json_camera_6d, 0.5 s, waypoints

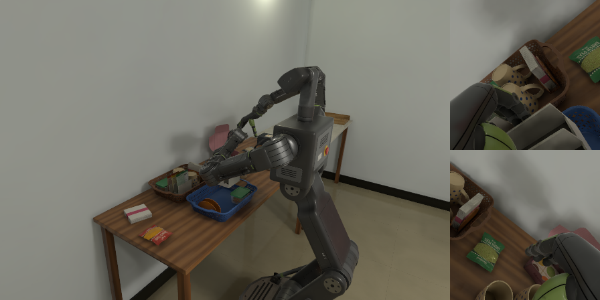R 128 -96 1689, -2 93 36, -84 -21 51, 96, tips 15 -12 123, 21 106 124, 4 106 125, -13 107 122, -28 104 102. L -16 84 1586, -3 93 36, 82 23 -52, 32, tips 15 -23 124, 24 -70 125, 7 -70 125, -10 -42 56, -22 -42 52. Base. Camera 830, 2 -93 -36
{"right": {"position": [0.128, -0.096, 1.689], "rotation": [-0.548, 0.289, -0.785, -0.836, -0.211, 0.506], "gripper": 0.096, "thumb": [0.015, -0.012, 0.123], "index": [0.021, 0.106, 0.124], "middle": [0.004, 0.106, 0.125], "ring": [-0.013, 0.107, 0.122], "little": [-0.028, 0.104, 0.102]}, "left": {"position": [-0.016, 0.084, 1.586], "rotation": [0.569, -0.281, 0.773, 0.822, 0.227, -0.523], "gripper": 0.032, "thumb": [0.015, -0.023, 0.124], "index": [0.024, -0.070, 0.125], "middle": [0.007, -0.070, 0.125], "ring": [-0.010, -0.042, 0.056], "little": [-0.022, -0.042, 0.052]}, "base": [0.000, 0.000, 0.000]}

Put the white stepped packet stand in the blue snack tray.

{"right": {"position": [0.128, -0.096, 1.689], "rotation": [-0.548, 0.291, -0.784, -0.836, -0.211, 0.506], "gripper": 0.096, "thumb": [0.015, -0.012, 0.123], "index": [0.021, 0.106, 0.124], "middle": [0.004, 0.106, 0.125], "ring": [-0.013, 0.107, 0.122], "little": [-0.028, 0.104, 0.102]}, "left": {"position": [-0.018, 0.122, 1.605], "rotation": [0.562, -0.271, 0.782, 0.827, 0.221, -0.517], "gripper": 0.017, "thumb": [0.017, -0.045, 0.119], "index": [0.022, -0.058, 0.122], "middle": [0.006, -0.061, 0.122], "ring": [-0.011, -0.042, 0.056], "little": [-0.021, -0.042, 0.051]}, "base": [0.000, 0.000, 0.000]}
